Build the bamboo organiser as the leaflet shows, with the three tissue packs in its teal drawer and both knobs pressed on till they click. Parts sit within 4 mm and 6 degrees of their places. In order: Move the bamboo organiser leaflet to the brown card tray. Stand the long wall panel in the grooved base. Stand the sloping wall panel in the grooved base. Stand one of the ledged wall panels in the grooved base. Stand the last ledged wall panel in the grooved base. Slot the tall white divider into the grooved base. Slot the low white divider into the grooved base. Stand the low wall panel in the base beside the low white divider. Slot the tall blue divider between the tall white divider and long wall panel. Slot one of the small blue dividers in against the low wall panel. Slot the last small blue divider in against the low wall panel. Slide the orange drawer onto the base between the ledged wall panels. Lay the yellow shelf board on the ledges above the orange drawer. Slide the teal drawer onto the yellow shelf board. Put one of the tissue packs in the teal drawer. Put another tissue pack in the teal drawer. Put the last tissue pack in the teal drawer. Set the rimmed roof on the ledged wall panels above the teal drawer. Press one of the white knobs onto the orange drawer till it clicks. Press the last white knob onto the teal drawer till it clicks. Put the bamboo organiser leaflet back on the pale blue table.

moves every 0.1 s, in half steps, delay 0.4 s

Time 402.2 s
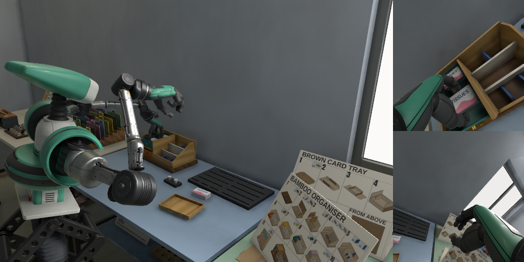C519 R482588546543586526573450545018t515530624i524563625m507563625r490541566l479539559e460620465 L444682727486598489430482431058t515490624i524417625m506418625r490460566l479461559e357621679

Lm500493501
L500506500
Lm501492500
Lm501492500
hold
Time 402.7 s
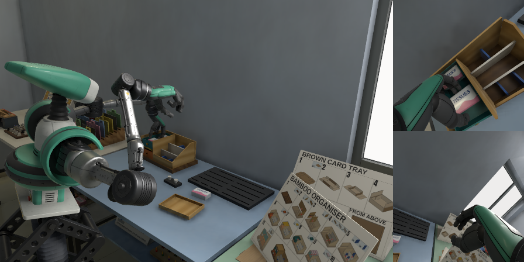C519 R482588546543586526573450545018t515530624i524563625m507563625r490541566l479539559e460620465 L444680727472592474435462435057t515490624i524417625m506419625r490460566l479461560e374621674

Lm501491500
L500506500
L496506498498500504500m501490500
L494508494
L489510490494502506500
L485510488493502507500
L483508487492500510500
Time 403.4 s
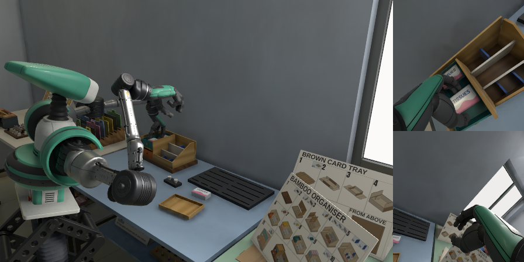C519 R482588546543586526573450545018t515530624i524563625m507563625r490541566l479539559e460620465 L444680727471592474435461435058t515490624i524417625m506418625r490460566l479461560e375621673

L482506486494500509500m500499500
L485504488494500506500m500504500
L489502490496500505500m499506500
Lm499506500
L498500497
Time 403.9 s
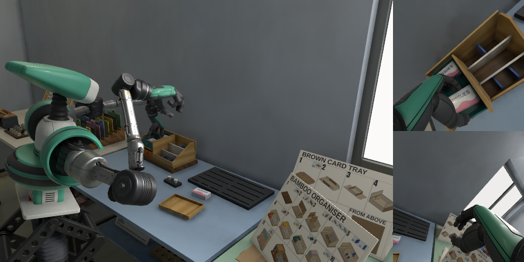C519 R482588546543586526573450546018t515530624i524563625m507563625r490541566l479539559e460620465 L441681725467590471436456437062t515490624i524417625m507410625r490460566l479461560e373621674

hold
hold
hold
L500492500t500502500i500497500m500497500
L500482500
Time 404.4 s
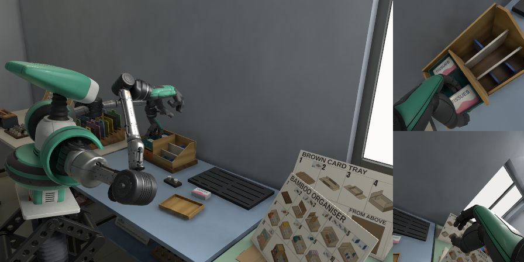C519 R482588546543586526573450546018t515530624i524563625m507563625r490541566l479539559e460620465 L439682723463588469438452438059t515490624i524417625m506416625r490460566l479461560e372622674

L500462500t500502500
L501448497
L505432492e496468498
L512430481501500497500e494464501
L523442462504498495500
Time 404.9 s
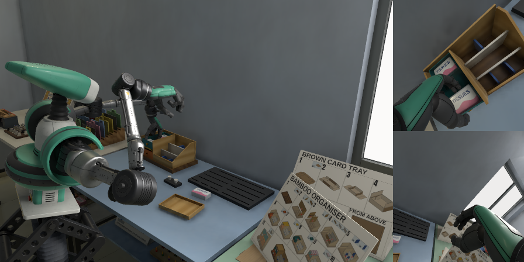C519 R482588546543586526573450546018t515530624i524563625m507563625r490541566l479539559e460620465 L439680723463588469438452438062t515491624i524415625m506414625r490460566l479461560e372621675

L535466443506498494500
L550492422507496493500
L561514405507496493500
L565528396509496492500
L567530395509496492500e515502493
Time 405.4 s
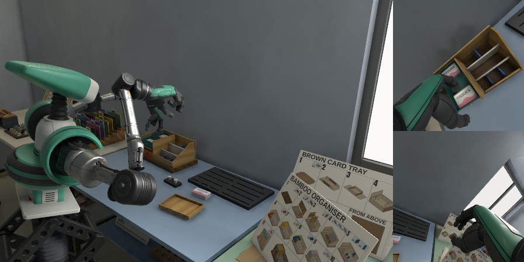C519 R482588546543586526573450546018t515530624i524563625m507563625r490541566l479539559e459620465 L441666719465589469438454437063t515492624i524414625m506414625r490460566l479461560e370614675

L567530395510496489500e530502491
L568530394510496489500e538502486
L567532395510494489500e545506481
L567530395510494489500e551504476
L568530397510496489500
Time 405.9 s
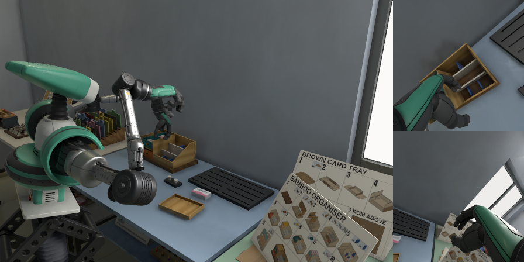C519 R482588546543586526573450546018t515530624i524563625m507563625r490541566l479539559e459620465 L456669696472593476437463432063t515492624i524414625m506414625r490460566l479461560e370615675

L568530397510496489500
L567532395511496491500
L567530395511496491500e572510446
L568530397510496489500e572510439
L568530397510494489500e569514429
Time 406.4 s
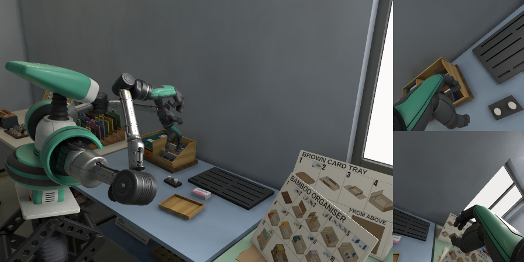C519 R482588546543586526573450546018t515530624i524563625m507563625r490541566l479539559e459620465 L474676670482597483437475426063t515492624i524414625m506414625r490460566l479461560e382616670

L567530395510494489500e571520418
L567528395510496489500e568522408
L564532402510496489500
L562532410510496489500e550542398
L549532427509498492500e535550408
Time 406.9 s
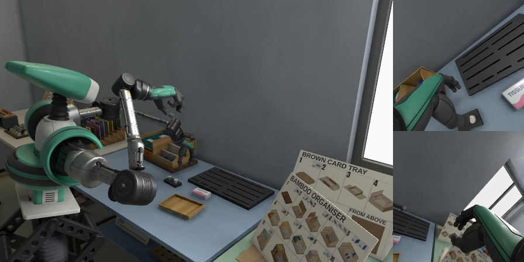C519 R482588546543586526573450546018t515530624i524563625m507563625r490541566l479539559e459620465 L492684644490599491439487422063t515492624i524414625m506414625r490460566l479461560e400619655

L535530446506498494500e522546425
L518522472e509532454
L507516489e502520477
L502508499e500510496
Le500504500
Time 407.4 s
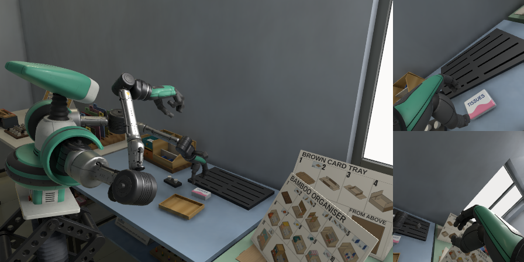C519 R482588546543586526573450545018t515530624i524563625m507563625r490541566l479539559e460620465 L507692620498600498441498420063t515492624i524414625m506414625r490460566l479461560e414628631

L500500500502500499500
hold
hold
hold
L498510501
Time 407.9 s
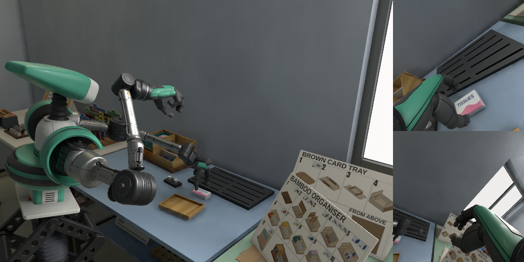C519 R482588546543586526573450546018t515530624i524563625m507563625r490541566l479539559e460620465 L510696616499600500441499419063t515492624i524414625m506414625r490460566l479461560e415633624

L497522499
L497536499501500497500e494530494
L499538498
L497534499
L499522498
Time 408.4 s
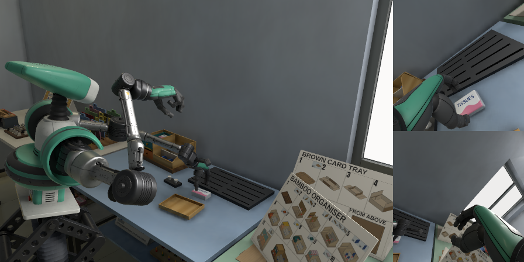C519 R482588546543586526573450546018t515530624i524563625m507563625r490541566l479539559e460620465 L510697617500600500441500419063t515492624i524414625m506414625r490460566l479461560e415633624

hold
hold
hold
Lt500497500i500503500m500503500
Lt500495500i500505500m500505500
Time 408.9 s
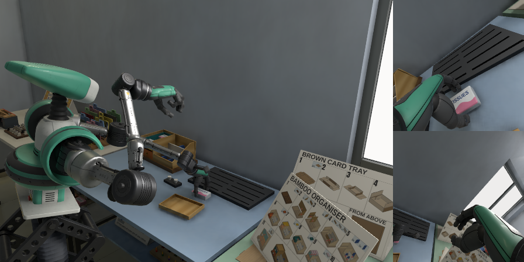C519 R482588546543586526573450546018t515530624i524563625m507563625r490541566l479539559e459620465 L510705616501600501441501419063t515492624i524414625m506414625r490460566l479461560e414638622

Lt500495500i500505500m500505500
Lt500495500i500505500m500505500
Lt500496500i500505500m500505500
Lt500496500i500505500m500505500
Lt500496500i500505500m500505500
Lt500501500i500501500m500505500
Lt500497500i500501500m500501500
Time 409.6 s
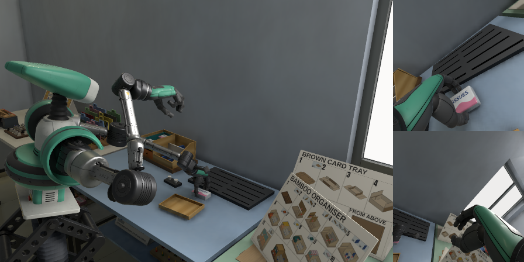C519 R482588546543586526573450546018t515530624i524563625m507563625r490541566l479539559e459620465 L510705616501600501441501419053t515487624i524420625m506419626r490460566l479461560e414638622

L500500500t500491499i500503500m500502499r500500498l500499498
Lt501488498i499505499m500503498r500500497l501500497
Ll501500497
Lt501489499i499507499m500506499r500500497l501500497
Lr500500497
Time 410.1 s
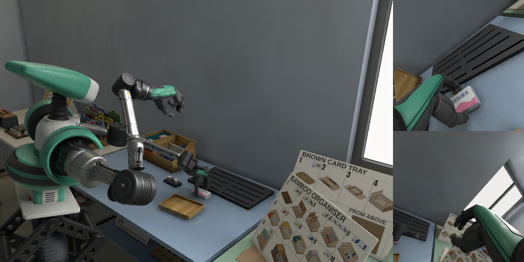C519 R482588546543586526573450546018t515530624i524563625m507563625r490541566l479539559e459620465 L510705616501600501441501419047t515486625i524424626m506424626r490460566l479461560e414638622

Ll500500498
Li500506499r499500497l500500498
L500498500
L500494500r500499497l500499498
L498488501
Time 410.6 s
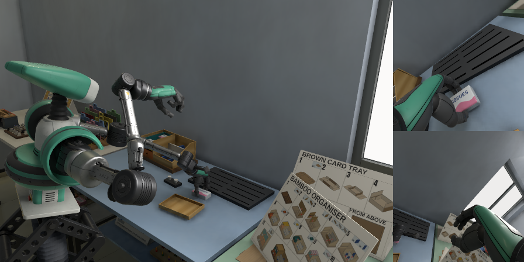C519 R482588546543586526573450546018t515530624i524563625m507563625r490541566l479539559e459620465 L510705616501600501441501419045t515484624i523425625m506424625r491460561l479461555e414638622

L498482504
L493474511500502500500r499499499l500499499
L488468522
L478466540
L469466557500502500500r500498499l500499499
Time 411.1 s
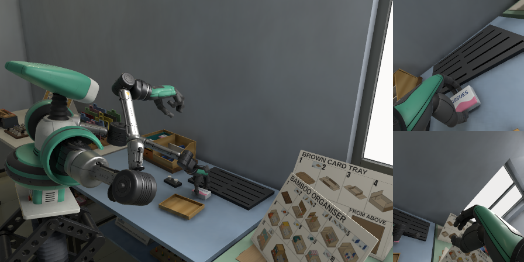C519 R482588546543586526573450546018t515530624i524563625m507563625r490541566l479539559e459620465 L509704616501600501441501419045t515484625i524425625m506424625r490459557l479460552e414638623

L461464574e463480589
L454464585498504501500e455476594
L446466592499504503500
L446466595499504503500
L447464596
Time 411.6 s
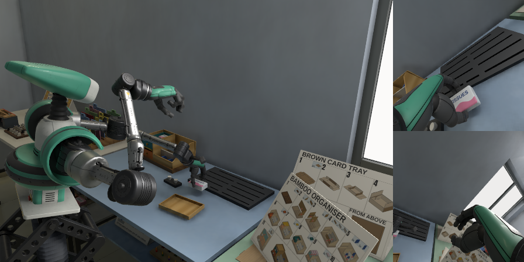C519 R482588546543586526573450546018t515530624i524563625m507563625r490541566l479539559e459620465 L505696626502600501440502420045t515484625i524425625m506425625r490458556l478458551e411635635

L447464597498504501500e433478570
L447466597e431476564
L447466597498504501500e430478555
L447466596499504503500
L447462597500504500500
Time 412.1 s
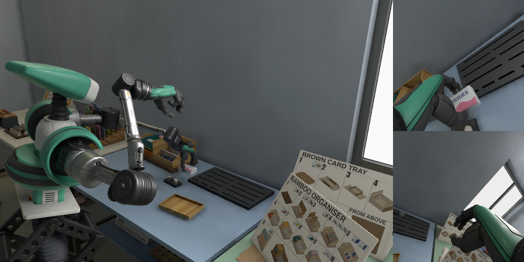C519 R482588546543586526573450546018t515530624i524563625m507563625r490541566l479539559e459620465 L492687649501600501438501422045t515484625i524425625m506425625r490457556l478458551e397630657

L446466595500504500500
L447464596
L447466596498502501500e440480525
L447466596498504501500
L447464596
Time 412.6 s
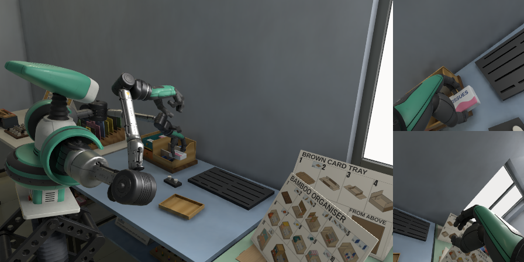C519 R482588546543586526573450546018t515530624i524563625m507563625r490541566l479539559e459620465 L478678673501600501435501424045t515484625i524425625m506425625r490457556l478458551e379626671

L449464595500504500500
L449464595
L447466596501504502500
L449468595e465486505
L452474589500504500500
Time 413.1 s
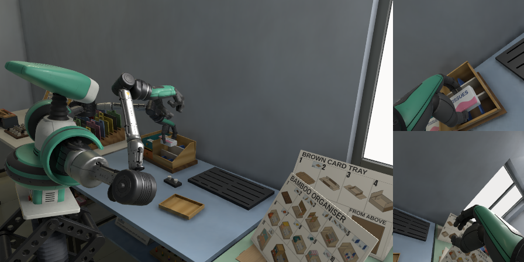C519 R482588546543586526573450546018t515530624i524563625m507563625r490541566l479539559e459620465 L465670698500600500433500426045t515484625i524425625m506425625r490457556l478458551e363622677

L457488579
L466504563
L475516546
L485522528500502500500
L491524515
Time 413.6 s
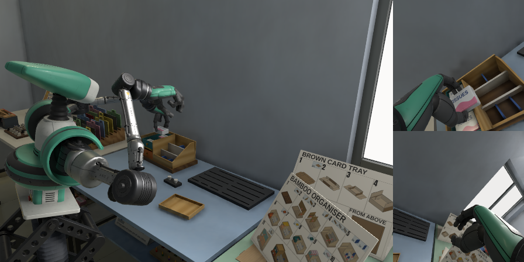C519 R482588546543586526573450546018t515530624i524563625m507563625r490541566l479539559e459620465 L452662721500600500430500428045t515484625i524425625m506425625r490457556l478458551e353620679

L496522505
L498514501
hold
hold
hold
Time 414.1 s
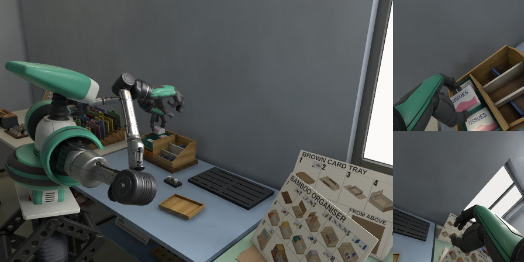C519 R482588546543586526573450546018t515530624i524563625m507563625r490541566l479539559e459620465 L447667730500600500430500429045t515484625i524425625m506425625r490457556l478458551e351621679

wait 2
L503502501
L504508502502500499500
L505520504
L503530505503502501500
L502536503
L501538502
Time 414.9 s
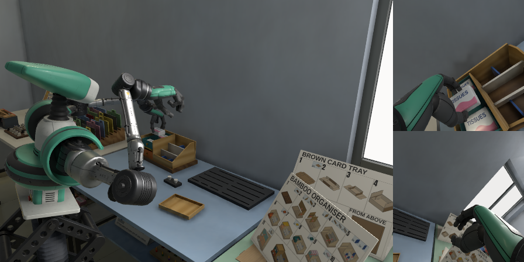C519 R482588546543586526573450546018t515530624i524563625m507563625r490541566l479539559e459620465 L447668730500600500430500429045t515484625i524425625m506425625r490457556l478458551e352622679

L500534500
L500526500
L500518500
L500510500
L500504500
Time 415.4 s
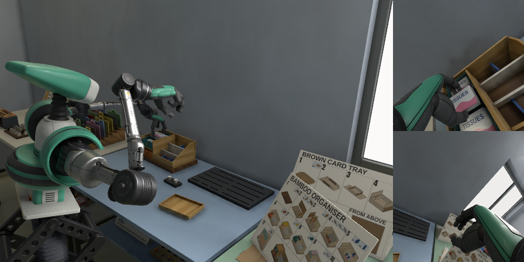C519 R482588546543586526573450546018t515530624i524563625m507563625r490541566l479539559e459620465 L448677731499600501429501430045t515484625i524425625m506425625r490457556l478458551e353624679

hold
hold
Lt500494500i500503500m500503500
Lt500501500i500501500m500501500
Li500499500m500499500
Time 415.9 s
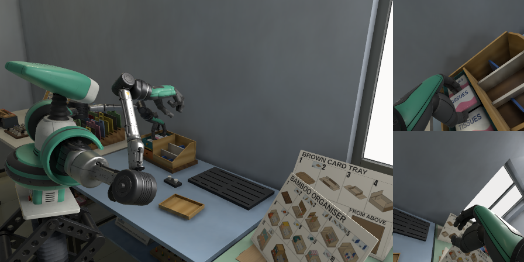C519 R482588546543586526573450546018t515530624i524563625m507563625r490541566l479539559e459620465 L448680731500600502429501430045t515484625i524425625m506425625r490457556l478458551e353626679

Lt500501500i500498500m500498500
Lt500501500i500497500m500497500
Lt500502500i500496500m500497500
Lt500505500i500492500m500492500r500502504l500501503
Lt500504500i500492500m500491500r500501504
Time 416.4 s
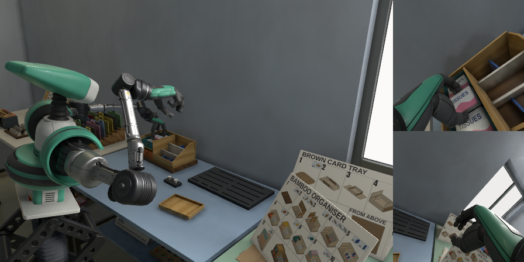C519 R482588546543586526573450546018t515530624i524563625m507563625r490541566l479539559e459620465 L448680731500600502429501430048t515487625i524425625m506424626r490457556l478458551e353626679

Lt500501500i500494500m500492500r500502507l501502506
Li500499500m500495500l500501503
Li500502500r500500503l500500503
Lr500500502l500500502
Lm500499500r500500502
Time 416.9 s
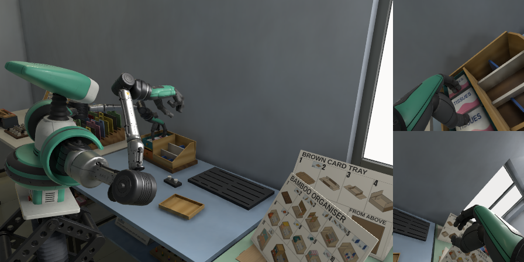C519 R482588546543586526573450546018t515530624i524563625m507563625r490541566l479539559e459620465 L448680731500600502429501430060t515491625i524416625m506416625r490458559l478459554e353626679

Lm501500500
Lm500501500r500500501l501500501
Lm500502500
L500494500
L500486500m500502500l500501501e497488499
L500472500m500502500
L500464500
L500468500
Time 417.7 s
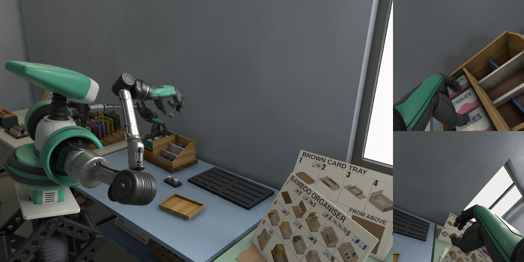C519 R482588546543586526573450546018t515530624i524563625m507563625r490541566l479539559e459620465 L448680731500600502429501430060t515490625i524417625m506414625r490459566l479460559e353626679

L500476500
hold
hold
hold
Lt500501500i500497500m500499500
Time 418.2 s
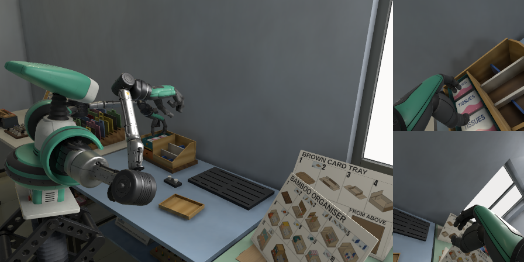C519 R482588546543586526573450546018t515530624i524563625m507563625r490541566l479539559e459620465 L448674731500600502429501430058t515490625i524417625m506417625r490459566l478461560e353623679

Lt500512500i500485498m500492500r500500503l501500501
Lt500529495i499469492m499477496r498491529l501500515
Lt500539486i497462484m498467490r496456548l497479540
Lt499531485i497473487m498464484r493419534l492437538
L500498500t500518486i498484489r496427510l489417506
Lm499488492r502455490l493442487
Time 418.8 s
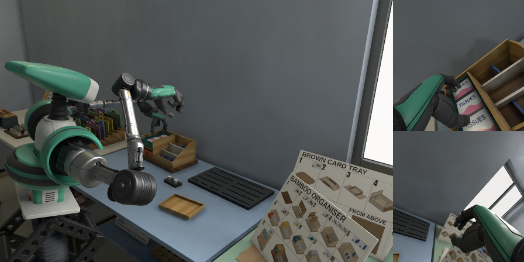C519 R482588546543586526573450546018t515530624i524563625m507563625r490541566l479539559e459620465 L448673731500600501429501430073t515497625i524407624m506411625r490460568l479461561e353623679

Lt501503496r504483492l500478485
Lr503492496l501493492
L499494498t500495505i500505505m500505505r501502503l503503503
L501486494t500491508i500508507m500507507r500505504l501501501
L505480481499498498500t500497502i500501501m500501500r500505504
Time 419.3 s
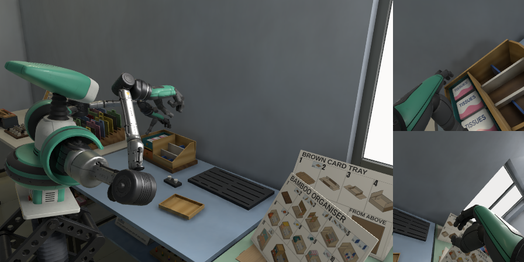C519 R482588546543586526573450546018t515530624i524563625m507563625r490541566l479539559e459620465 L448673731500600501429501430096t515536607i521371607m504371608r486374607l468381590e353623679

L511480460t500501499i500501501m500502501l500501501
L518488435498498497500t500499502i500504504m500505504r500504504
L525500411498498497500t500497503i500505504m500504504
L530512392495496496500t500496503i500504503m500503503e498500501
L532518384495496496500i500502501m501500500e507500500
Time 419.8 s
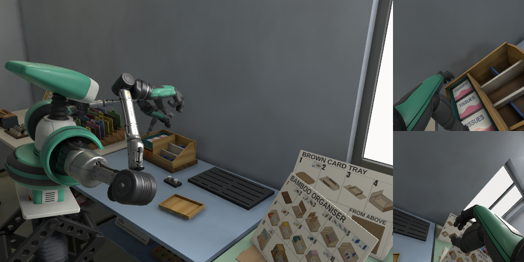C519 R482588546543586526573450546018t515530624i524563625m507563625r490541566l479539559e459620465 L449670729500600501430501429096t515531611i521375611m504374612r488375609l471381591e352622679

L533520383495496496500t500499500i500503501m500501500
L532522381495496496500i500501500m500501500
L532524381495496496500t500499501i500501501m500501501
L532522381495496496500i500499500
L535522382493496497500e549508491
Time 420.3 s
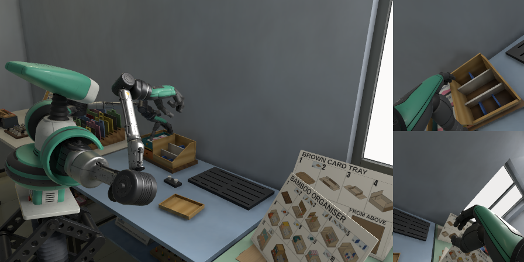C519 R482588546543586526573450546018t515530624i524563625m507563625r490541566l479539559e460620465 L456672705504600499432502427096t515527614i521380615m504379616r488379613l471383592e351622679

L535522382495496496500e552508489
L533522383495496496500e559510485
L532524381495496496500
L532522381495496496500
L532522381495496496500
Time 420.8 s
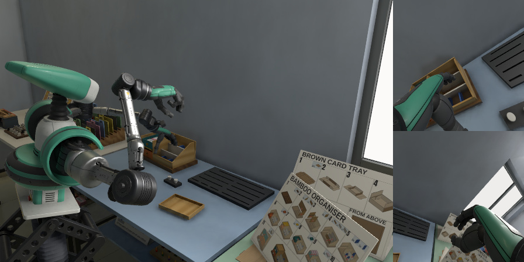C519 R482588546543586526573450546018t515530624i524563625m507563625r490541566l479539559e460620465 L465677675508600495435501424096t515526615i521381616m504380617r488379613l471383592e359625678

L533520383496496493500e571520463
L533522383496496493500e574518456
L535522382495496496500e574520449
L532524381495496496500e575524442
L533520383497496495500e572524434
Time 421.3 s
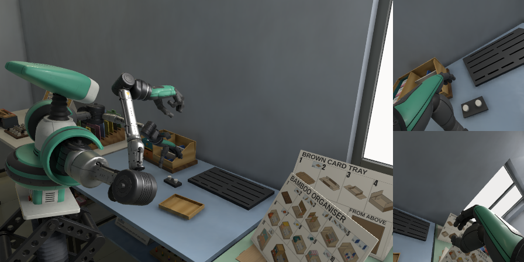C519 R482588546543586526573450546018t515530624i524563625m507563625r490541566l479539559e460620465 L473683644512599491438501422096t515526615i521381616m504380617r488379613l471383592e375630672

L532522381497496495500e569524429
L534520385494496494500e563522423
L530526392495496496500e555522421
L526526409497496495500e543520429
L518526427e531518443
